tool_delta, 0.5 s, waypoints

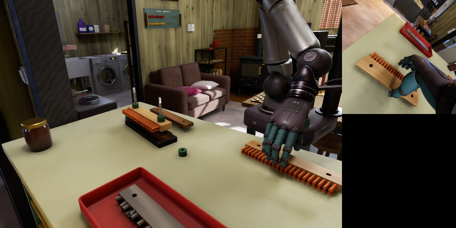R 286 299 476, 0 100 0, -74 0 -67, 85, tips 15 -4 124, 21 96 126, 4 96 126, -13 97 122, -27 96 107. Base. Camera 1294, -1 35 94, 100 4 0

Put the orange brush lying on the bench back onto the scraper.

R500499525500500499498t500501500i500499500m500499500r500499500l500502500 B500500500
